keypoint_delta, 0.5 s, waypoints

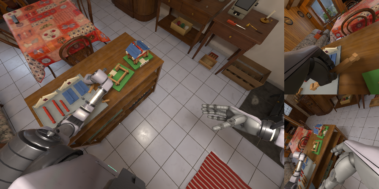R 270 410 65, -94 33 -3, 18 59 79, 96, tips 15 -12 123, 26 105 124, 5 106 125, -16 106 122, -40 102 103. L -387 725 389, -15 99 4, 94 15 -30, 8, tips 15 -34 124, 21 -57 125, 5 -57 125, -12 -42 56, -28 -39 51. Base. Head 30 69. Camera 838, 0 93 36, 100 0 0

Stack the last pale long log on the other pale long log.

R500500500t500500500r500500500 L675490569498500503517503507t503473488i499515494m500512493r500501500l500500501 B500500500
